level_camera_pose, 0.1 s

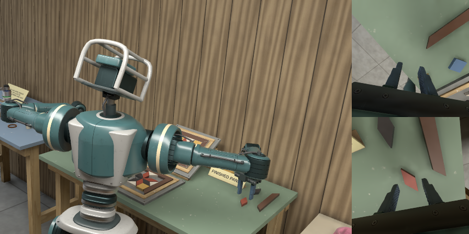R 375 877 1605, 0 100 0, 71 0 -71, 51. L -413 826 1846, 0 100 0, 100 0 4, 36. Base. Camera 923, 2 32 95, 100 -8 0
R594719651500600500571500429051 L397707712500600500600500504036 B500500500

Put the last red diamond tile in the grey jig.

R594720651500600500570500429051
